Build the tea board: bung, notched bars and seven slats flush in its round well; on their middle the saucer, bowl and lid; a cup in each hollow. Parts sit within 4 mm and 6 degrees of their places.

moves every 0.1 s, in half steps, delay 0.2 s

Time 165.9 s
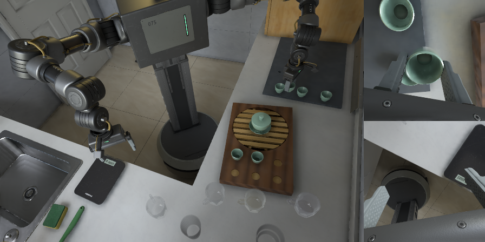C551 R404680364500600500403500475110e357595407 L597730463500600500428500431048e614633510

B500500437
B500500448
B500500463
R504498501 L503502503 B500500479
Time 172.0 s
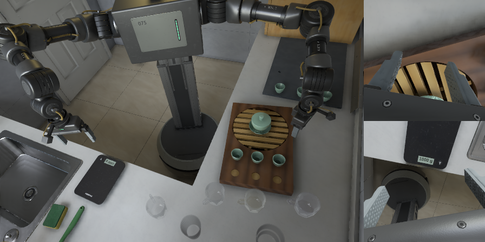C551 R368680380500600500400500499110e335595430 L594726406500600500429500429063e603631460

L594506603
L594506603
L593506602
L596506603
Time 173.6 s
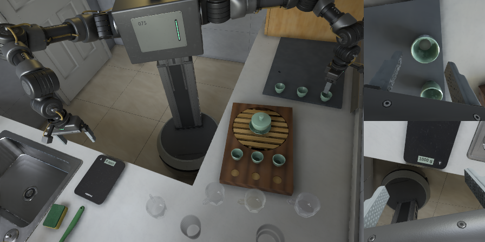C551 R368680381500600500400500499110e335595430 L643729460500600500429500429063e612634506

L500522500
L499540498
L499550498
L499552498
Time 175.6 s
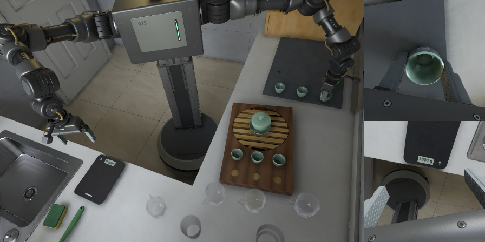C551 R368680381500600500400500499110e335595430 L642744460500600500429500429048e612635498

L487446491
L470436478
L441440455
L411456433
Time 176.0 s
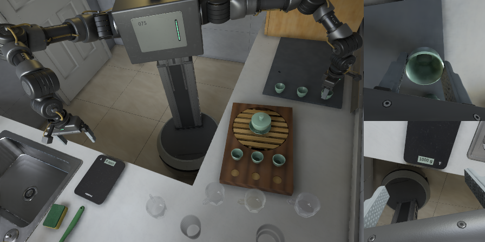C551 R368680381500600500400500499110e335595430 L641736458500600500429500429048e612634503

L392474420
L389486416
L387492417
L388492419
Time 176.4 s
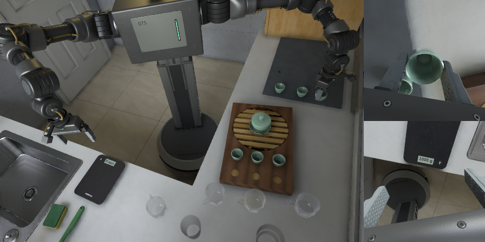C551 R368680381500600500400500499110e335595430 L620728443501600500429500429047e612633497

L387492417
L387492417
L387492415e473494395
L387492415e464490394
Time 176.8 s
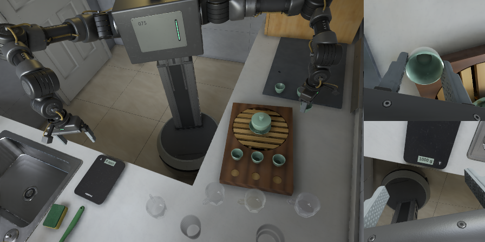C551 R368680381500600500400500499110e335595430 L601727428500600500429500429047e610633480

L389492416e456492390
L388492419
L387490417
L387492417
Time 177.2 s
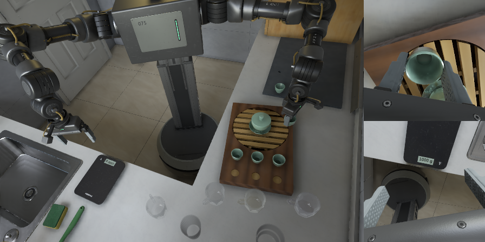C551 R368680380500600500400500499110e335595430 L575725408500600500429500429047e601632457

L389492416
L387492417e414492401
L387492417e402480404
L389492416e398482410
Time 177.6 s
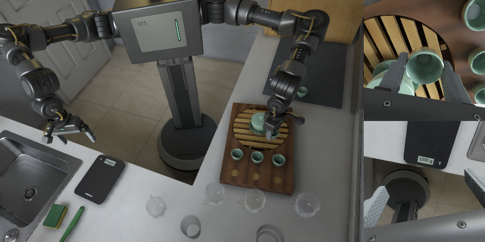C551 R368680380500600500400500499110e335595430 L556724393500600500429500429047e586632436

L389492416e390494420
L390498420e386506428
L398514426e385516438
L414530436
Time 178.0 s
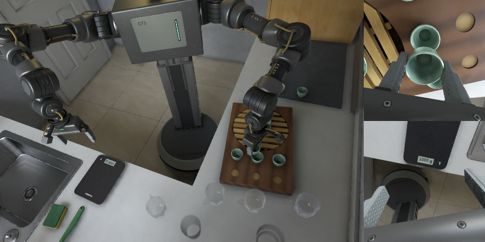C551 R368680381500600500400500499110e335594430 L533723376500600500429500429047e563630419

L443548457
L473556479
L494552493
L502538499
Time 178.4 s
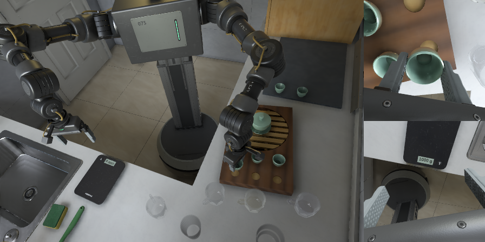C551 R367680380500600500400500499110e335594430 L518729365500600501429500429047e546636412

L502524499
L501520502
hold
L500504500
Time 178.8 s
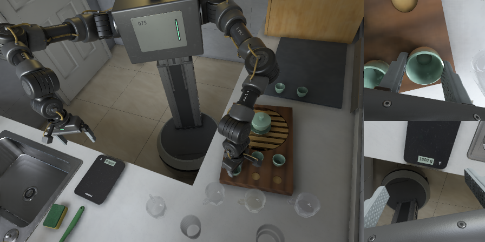C551 R368680381500600500400500499110e335594430 L517737364500600500429500429047e545641412

hold
hold
hold
L500502500500500500511
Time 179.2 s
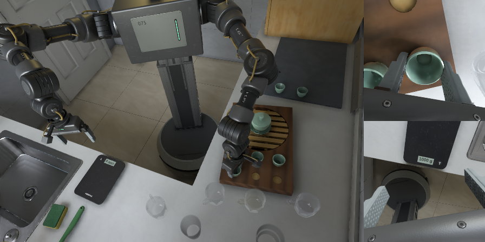C551 R368680381500600500400500499110e335594430 L517738364500600500429500429047e544641412

hold
hold
hold
L501490502
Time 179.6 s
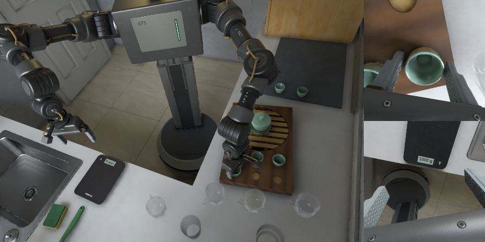C551 R368680380500600500400500499110e335595430 L517738364500600500429500429058e544641412

L501476502
L502456499
L502436501
L512420513500500500504
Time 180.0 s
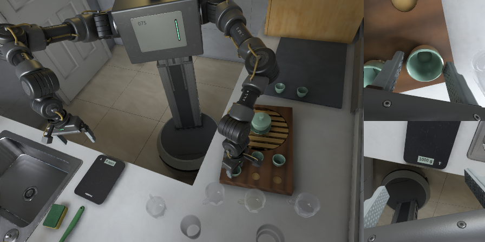C551 R368680380500600500400500499110e335594430 L517734364500600500429500429058e546638412

L528412531e556428519
L555426557e584428535
L579454581e608452553
L594484599e621480568
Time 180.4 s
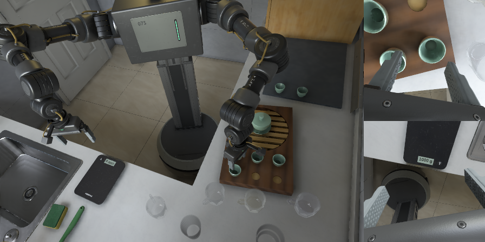C551 R367680380500600500400500499110e335595430 L523717370500600499429500429062e557625416

L599504602e615494576
L600516604
L598518604
L596514603
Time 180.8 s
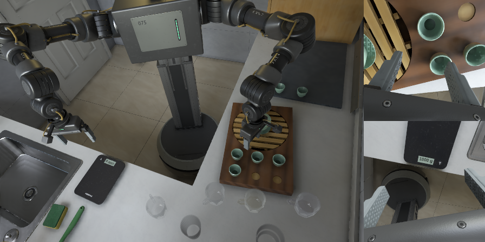C551 R368680381500600500400500499110e335595430 L542717390500600499429500429062e580623431

L599516606
L598516604
L598516602
L599516602
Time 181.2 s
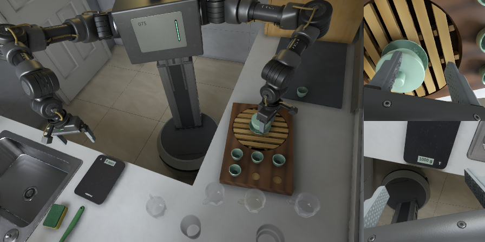C551 R368680381500600500400500499110e335595430 L564720414500600499429499429062e598626453

L598514602
L596514603
L598516604
L598516602
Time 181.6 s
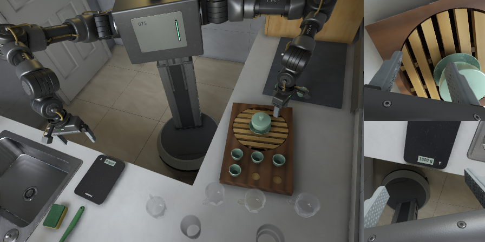C551 R368680380500600500400500499110e335595430 L581723432500600500429500429062e610631480

L597516600
L594516599
L592514598
L583512588e491494588
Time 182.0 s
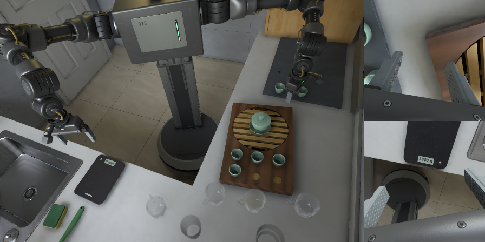C551 R368680381500600500400500499110e335595430 L603727455499600500429499429062e612635508

L571510575
L552508555
L533506534
L518502518
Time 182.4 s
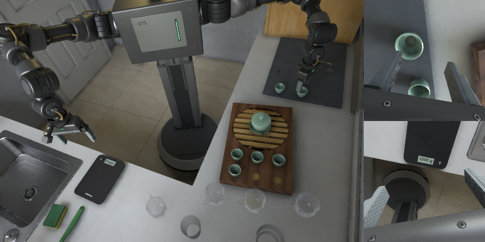C551 R368680381500600500400500499110e335595430 L615728469500600500429500429062e610633523

hold
hold
hold
L500500500
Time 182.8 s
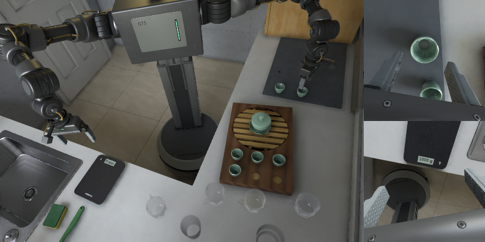C551 R368680381500600500400500499110e335595430 L617729471500600500429500429062e609633525

hold
L500506500
L500514500
L500528500
L499546498
L500554500
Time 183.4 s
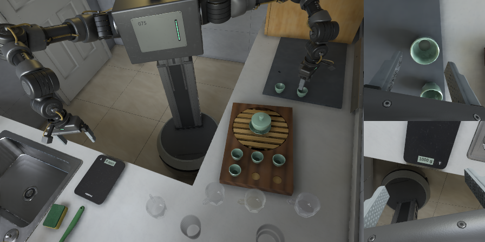C551 R368680381500600500400500499110e335595430 L617732471500600500429500429062e610633524

L500550500
L500536500
L500526500e502510485
L500516500
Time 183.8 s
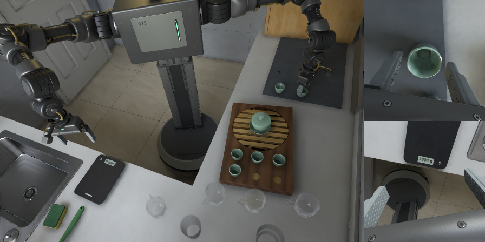C551 R368680380500600500400500499110e335595430 L618742471500600500429500429062e611634518

L500508500
hold
hold
L500498500500498500483
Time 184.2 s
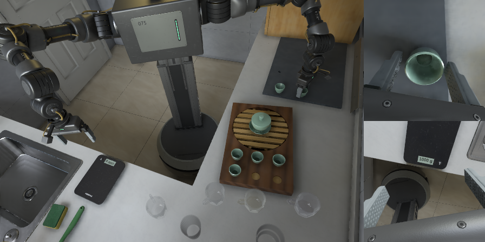C551 R368680381500600500400500499110e335595430 L618744471500600500429500429062e611635518

hold
L500500500500500500500
hold
hold
hold
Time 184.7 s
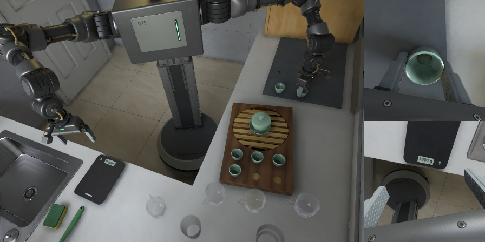C551 R368680381500600500400500499110e335595430 L618744471500600500430500429048e611635518

L500486500
L498470499
L491450490
L480436475
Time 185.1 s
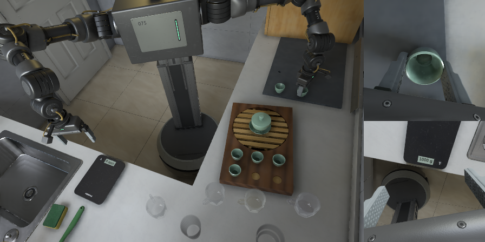C551 R368680380500600500400500499110e335595430 L617741471500600500430500429047e611635519

L459440441
L439454414
L427472395
L421484390
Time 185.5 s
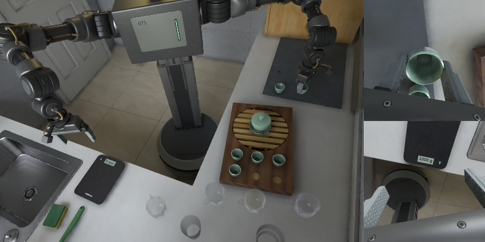C551 R368680381500600500400500499110e335595430 L610730461500600500430500429047e611633514

L419490389
L420492393
L419490391e482494372
L421490390e472490371
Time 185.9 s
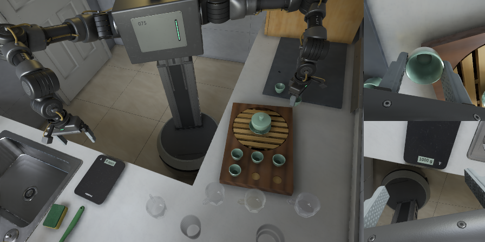C551 R368680380500600500400500499110e335595430 L594727438500600500430500429047e612633490

L423490389e462488374
L419492391
L419492391
L419490391
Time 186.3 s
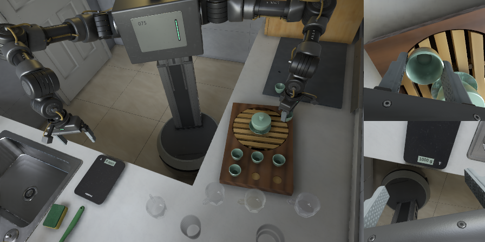C551 R368680380500600500400500499110e335595430 L578725416500600500430500429047e604631464

L421490390
L422490392
L421490390e413492399
L421492390
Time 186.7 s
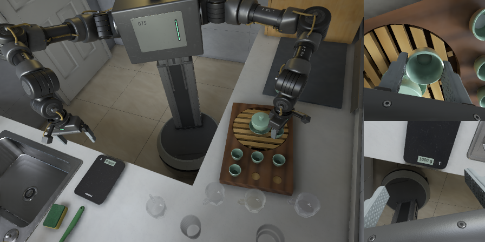C551 R368680381500600500400500499110e335595430 L562724393500600500430500429047e590631441

L421494390
L420500394
L429514404
L443530421
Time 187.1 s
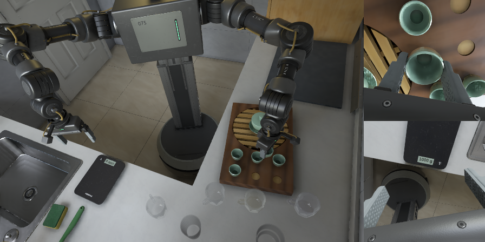C551 R368680380500600500400500499110e335594430 L546723371500600501430500429047e569631422

L466548450
L485556477
L498550494
L502536499
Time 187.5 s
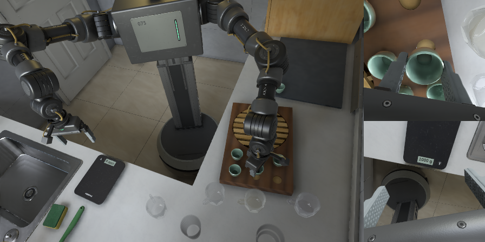C551 R367680380500600500400500499110e335594430 L538731359500600501430500429047e551638414

L504524499
L501520502
hold
L500504500
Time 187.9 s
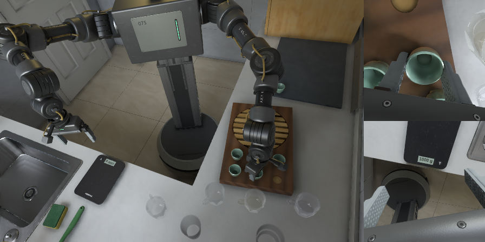C551 R368680380500600500400500499110e335594430 L538738359500600500430500429048e549642413

hold
hold
hold
L502500499500500500511
hold
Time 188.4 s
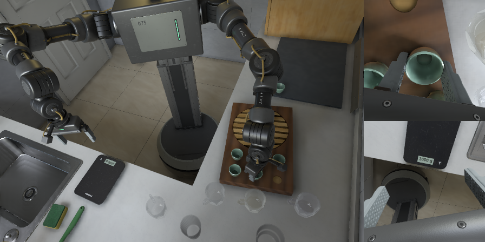C551 R368680381500600500400500499110e335594430 L538738359500600500430500429047e549643413

hold
hold
hold
hold
L499494502
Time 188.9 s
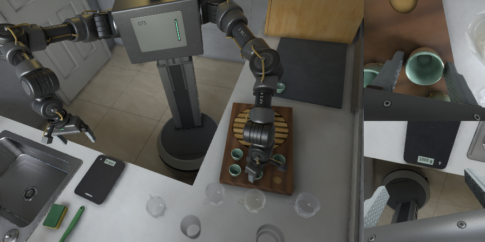C551 R368680381500600500400500499110e335594430 L538738359500600500430500429058e549643413

L501480502
L500464500
L502448501
L513448517
L532456538
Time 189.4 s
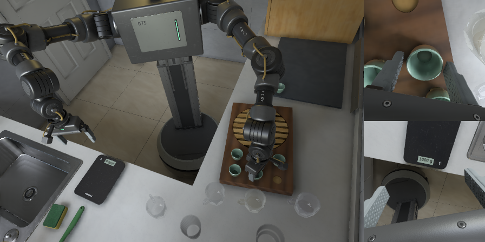C551 R368680380500600500400500499110e335594430 L538731359500600500430500429058e552638414

L554474567500500500504
L572486587e613478564
L582496601e615484578
L584502604e608490580
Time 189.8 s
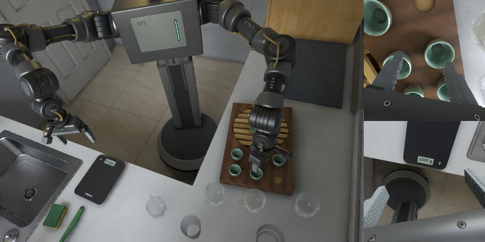C551 R367680380500600500400500499110e335595430 L545725368500600499430500429058e570633423

L582504605
L582504605
L578504606
L575504609
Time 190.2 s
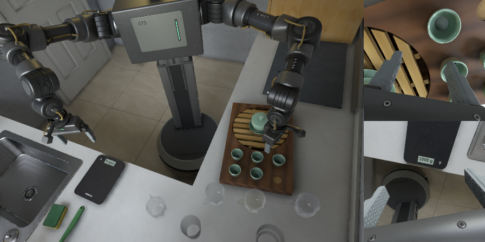C551 R368680380500600500400500499110e335595430 L562725389500600499430500429062e590631441

L568504615
L558504616
L551506622
L544504625
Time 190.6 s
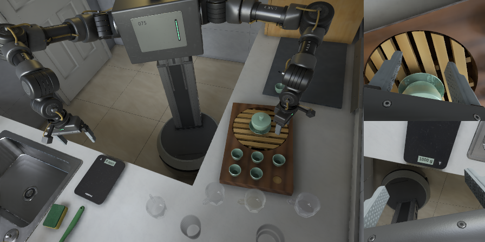C551 R368680381500600500400500499110e335595430 L577726412500600499430499429062e604632464

L537504629
L531504631
L526506630
L523506633e505502636
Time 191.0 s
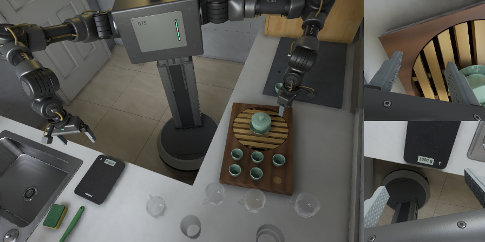C551 R368680381500600500400500499110e335595430 L585727437500600499430500429062e611633489

L520504628e495504637
L520502621e485510636
L518504607
L515504592
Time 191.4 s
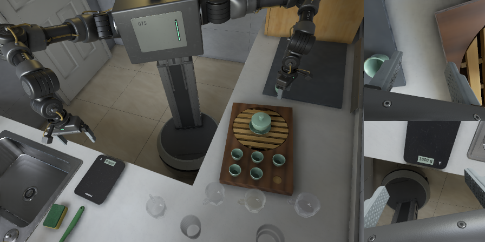C551 R368680381500600500400500499110e335594430 L589728464500600499430500429062e611634518

L511502566
L508500539
L504502522
hold
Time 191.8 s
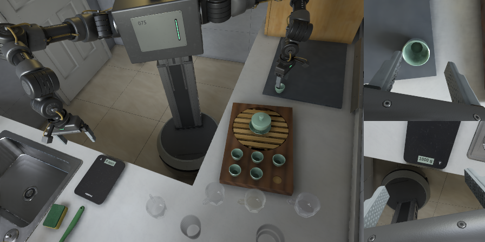C551 R368680381500600500400500499110e335594430 L592729480500600499430499429062e607633534

L501500502
hold
hold
L500510500
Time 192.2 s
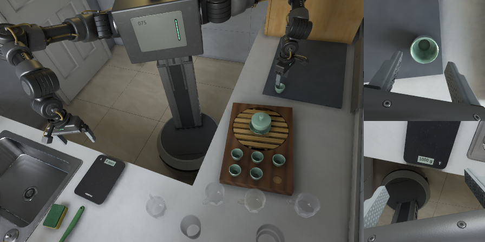C551 R368680381500600500400500499110e335594430 L592729482500600500430500429062e606633535

L500520500
L500538500
L500550500e505514482
L500552500e505518482
